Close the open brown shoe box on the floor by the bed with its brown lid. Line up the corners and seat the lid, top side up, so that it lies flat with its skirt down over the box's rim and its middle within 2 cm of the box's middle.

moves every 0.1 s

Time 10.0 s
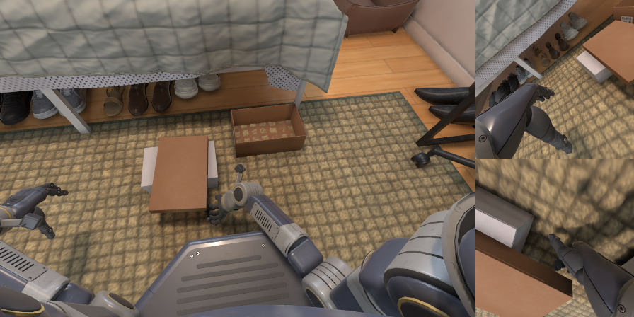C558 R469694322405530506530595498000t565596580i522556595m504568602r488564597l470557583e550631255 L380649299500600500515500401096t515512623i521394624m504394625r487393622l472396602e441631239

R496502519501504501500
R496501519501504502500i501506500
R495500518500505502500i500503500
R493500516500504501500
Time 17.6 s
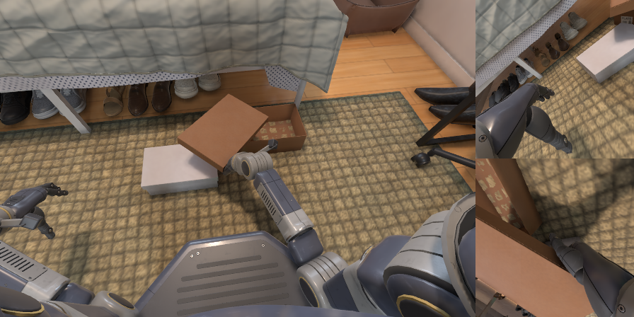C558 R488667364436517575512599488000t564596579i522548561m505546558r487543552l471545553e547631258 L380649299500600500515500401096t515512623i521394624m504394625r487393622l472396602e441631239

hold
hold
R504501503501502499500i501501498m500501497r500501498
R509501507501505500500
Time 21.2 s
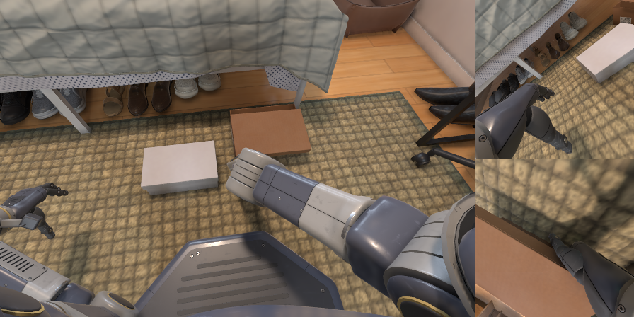C558 R518694386515514598510598485000t565596579i523548561m505546557r488543552l471545553e511597299 L380649299500600500515500401096t515512623i521394624m504394625r487393622l472396602e441631239

R501507499497500498500e504502502
R500505500
Ri500501498
hold
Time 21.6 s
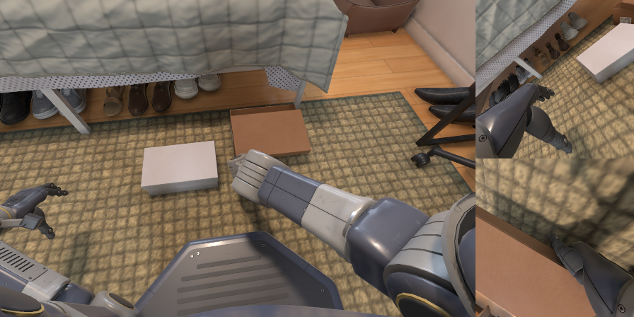C558 R518696386515516598512598482000t565596579i523548561m505546557r488543552l471545553e514599300 L380650299500600500515500401096t515512623i521394624m504394625r487393622l472396602e441631239

hold
Rr500501498
hold
R499502501
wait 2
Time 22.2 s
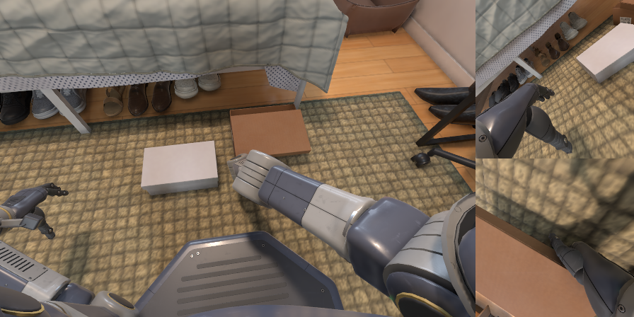C558 R518696386515516598512598482000t565596579i523548561m505546557r488543551l471545553e514600300 L380650299500600500515500401096t515512623i521394624m504394625r487393622l472396602e441631239

hold
R500502500i500500499m500501500r500501500l500500501
R500503500i499500509m500500513r501499513l500499508
R500505501i499507524m500509532r500507529l500504520
R500505501500500500500i499511527m500517537r500513536l500506522e502504498
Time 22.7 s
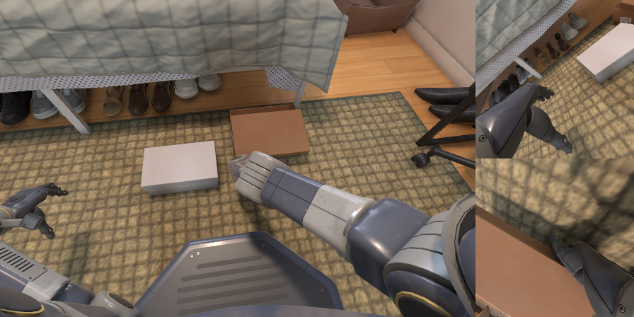C558 R518697386515516598512598482000t565596579i523549576m505547578r488543571l472545566e515601300 L380650299500600500515500401096t515512623i521394624m504394625r487393622l472396602e441631239

R500506501i500512520m500517527r500514526l499507516e501505497
R500506501i500507509m500511511l499505508e502504498
R500505501i500505504m500504504r500506506l499504504e503503499
R499504499m500502501r500504503e501501499
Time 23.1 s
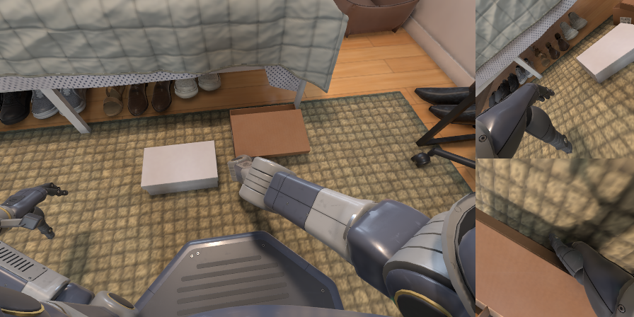C558 R518699386515516598512598482000t565596579i522560591m505562597r488557591l470552578e517604298 L380649299500600500515500401096t515512623i521394624m504394625r487393622l472396602e441631239

R501504496499499500500e493497497
R504503494498497500500i500501501e483491495
R508502488496495501500e474488490
R513502482495494502500
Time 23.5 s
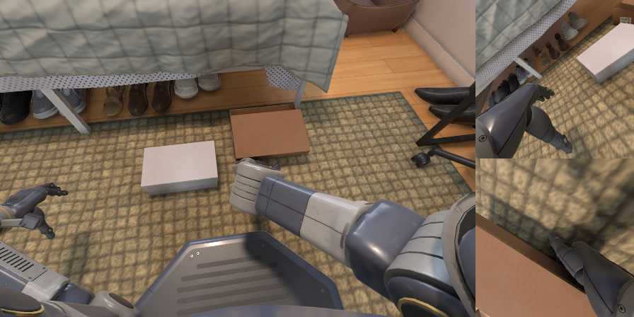C558 R521700381509520597512597479000t565596579i522561592m505563597r488559592l470553579e512602296 L380649299500600500515500401096t515512623i521394624m504394625r487393622l472396602e441631239

R516501479494493502500
R517501479493492502500
R518497481492492504500
R518492485492492506500e494515468
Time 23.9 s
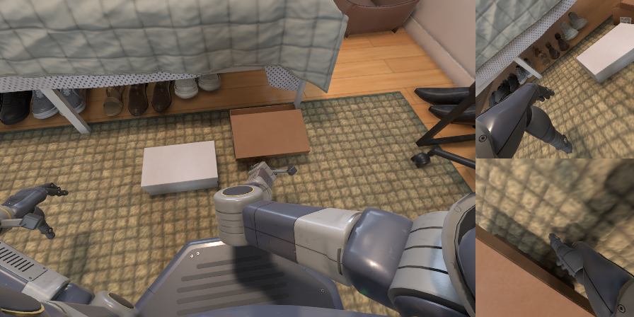C558 R528699373496531595510595469000t565596579i522561592m505563597r488559592l470553579e504603284 L380649299500600500515500401096t515512623i521394624m504394625r487393622l472396602e441631239

R513484492494493506500
R509479499496495506500
R504481509497497504500
R502488516498499502500
